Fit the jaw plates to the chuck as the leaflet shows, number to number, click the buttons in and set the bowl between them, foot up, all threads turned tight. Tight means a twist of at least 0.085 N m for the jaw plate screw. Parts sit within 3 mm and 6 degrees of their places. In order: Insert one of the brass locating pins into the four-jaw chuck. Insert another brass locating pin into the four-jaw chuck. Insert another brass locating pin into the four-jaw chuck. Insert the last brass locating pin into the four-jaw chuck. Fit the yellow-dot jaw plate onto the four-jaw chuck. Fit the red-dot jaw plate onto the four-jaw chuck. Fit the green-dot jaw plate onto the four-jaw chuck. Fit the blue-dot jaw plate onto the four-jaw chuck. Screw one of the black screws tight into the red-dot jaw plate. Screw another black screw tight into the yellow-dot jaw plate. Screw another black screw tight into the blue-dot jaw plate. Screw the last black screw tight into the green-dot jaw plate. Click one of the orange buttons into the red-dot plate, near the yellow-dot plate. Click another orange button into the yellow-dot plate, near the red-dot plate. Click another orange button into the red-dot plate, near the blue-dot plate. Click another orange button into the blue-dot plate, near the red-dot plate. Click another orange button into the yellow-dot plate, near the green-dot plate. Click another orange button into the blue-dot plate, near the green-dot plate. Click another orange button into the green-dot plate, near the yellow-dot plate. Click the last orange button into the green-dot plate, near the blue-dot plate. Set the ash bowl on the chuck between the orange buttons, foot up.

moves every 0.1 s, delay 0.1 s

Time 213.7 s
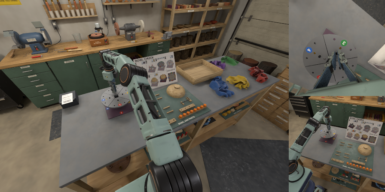C543 R439648424500600500539500592008e486567351

R499500501500558500500
R500500501501558500500
R500501501501558500500e499497499
R500501501500559500500
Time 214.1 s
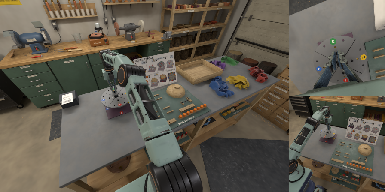C543 R439648424500600500596500528008e484566349

R500501501500558501500
R500501501500558500500
R500501501500559500500
R500501501500558500500
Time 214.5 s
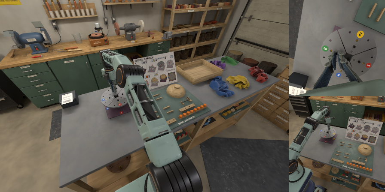C543 R439647424500600500583500445008e483565349

R500501501500558500500
R500501501500559500500
R500501501500558500500
R500501501500558500500
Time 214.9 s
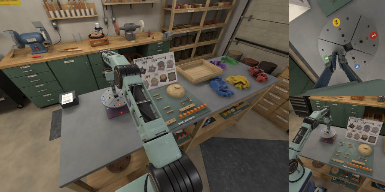C543 R439647424500600500511500401008e481565348

R500501501500556500500
R500501500500546500500
R500501500500534500500
R500501500500518500500
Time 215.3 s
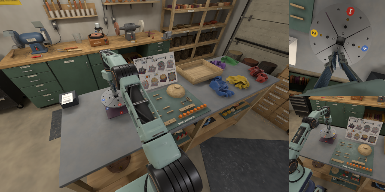C543 R439647424500600500441500420008e479564346

hold
hold
hold
hold
R500501500500500500510
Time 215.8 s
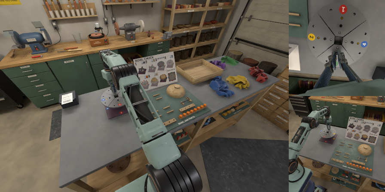C543 R439647424500600500433500426008e478564346

hold
hold
hold
R500499500500493500500
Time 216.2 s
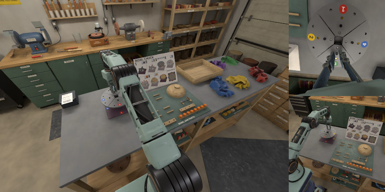C543 R439648424500600500433500426018e478564346

R500499501500482500500e505502503
R500499501500467500500
R500499500500453500500
R499499499500446500500
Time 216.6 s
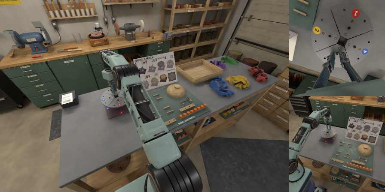C543 R439647424500600500463500407018e479564347

R500500500500442500500
R501500501500442500500
R500500500500441500500
R500500499501442500500
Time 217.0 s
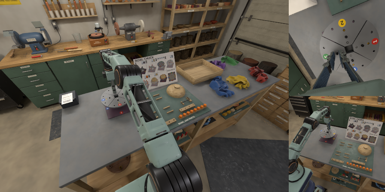C543 R439647424500600500537500407018e481565348

R500500500501442500500
R500499500500441500500
R500500500500442499500
R500500500500441499500
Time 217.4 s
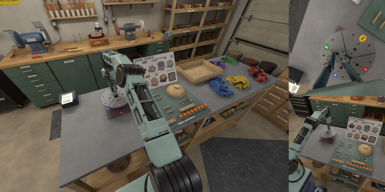C543 R439647424500600500598500479018e483565348

R500500500500442500500e507504504
R500500500500442500500
R501501500500441500500
R500500500500442500500
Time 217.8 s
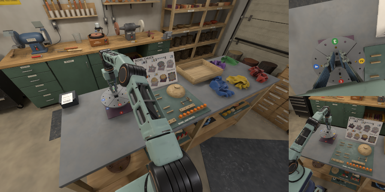C543 R439647424500600500579500561018e485566350

R500500500500441500500
R500499501500442500500
R500500500500443499500
R500501500501442499500
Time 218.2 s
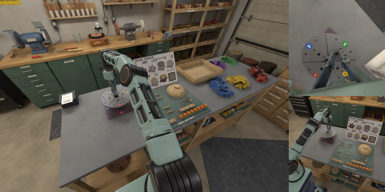C543 R439647424500600500514500599018e486567351

R500500500501442500500
R500499500500441500500
R500500500500442500500
R500501500500448500500
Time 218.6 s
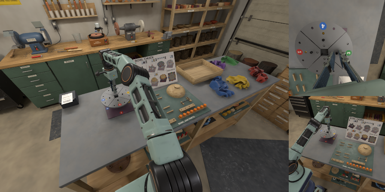C543 R439647424500600500426500567018e488567351

R500500500500460500500e504504503
R500500501500474500500
R500500501500489500500
R500501500500497500482
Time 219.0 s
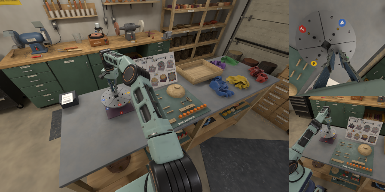C543 R439647425500600500402500522018e489569352

hold
hold
hold
hold
